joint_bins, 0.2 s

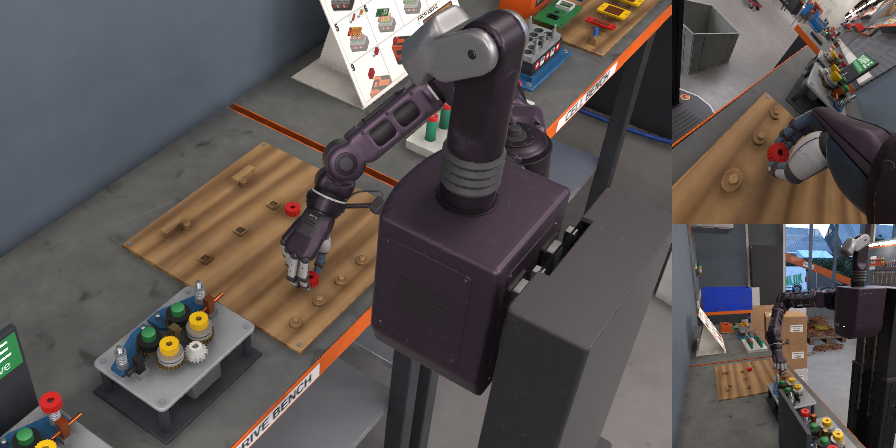R joints 85 59 -123 114 105 -28 -54, 364 -141 918, 1 0 -100, 2 100 0, 21, tips 13 21 104, 20 55 106, 6 54 105, -8 34 52, -18 34 47. Torso joints 765. Base. Camera -275 717 1990, 42 -61 -67, -81 -59 3

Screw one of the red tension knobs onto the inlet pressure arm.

148 132 133 143 127 113 150 19 128 128 128 128 128 128 128 128 128 128 128 128 128 128 127 128 128 128 128
